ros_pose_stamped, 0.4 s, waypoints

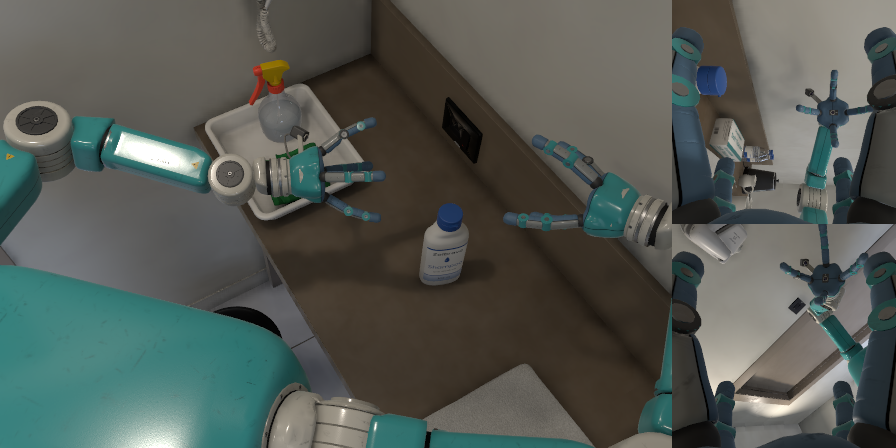R 436 -439 395, 35 92 -19, -93 36 0, 126, tips 0 -73 123, 72 0 123, 0 72 123, -72 0 123. L 475 -201 298, 36 -93 -4, 67 23 70, 126, tips 0 73 123, 73 0 123, 0 -73 123, -73 0 123. Camera -175 -355 1140, 53 18 -83, 27 -96 -3
right_pose: {position: {x: 0.4357, y: -0.4392, z: 0.3955}, orientation: {x: -0.437, y: 0.637, z: 0.360, w: 0.522}}
right_gripper: {position: 0.1261}
right_thumb: {thumb_x: 0.0000, thumb_y: -0.0725, thumb_z: 0.1232}
right_index: {index_x: 0.0724, index_y: 0.0000, index_z: 0.1233}
right_middle: {middle_x: 0.0000, middle_y: 0.0724, middle_z: 0.1233}
right_ring: {ring_x: -0.0724, ring_y: 0.0000, ring_z: 0.1233}
left_pose: {position: {x: 0.4751, y: -0.2013, z: 0.2978}, orientation: {x: 0.603, y: 0.395, z: -0.144, w: 0.678}}
left_gripper: {position: 0.1261}
left_thumb: {thumb_x: 0.0000, thumb_y: 0.0727, thumb_z: 0.1231}
left_index: {index_x: 0.0728, index_y: 0.0000, index_z: 0.1231}
left_middle: {middle_x: 0.0000, middle_y: -0.0728, middle_z: 0.1231}
left_ring: {ring_x: -0.0728, ring_y: 0.0000, ring_z: 0.1231}

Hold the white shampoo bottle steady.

right_pose: {position: {x: 0.4371, y: -0.4398, z: 0.2973}, orientation: {x: -0.436, y: 0.640, z: 0.362, w: 0.519}}
left_pose: {position: {x: 0.4765, y: -0.2018, z: 0.1998}, orientation: {x: 0.603, y: 0.395, z: -0.144, w: 0.678}}
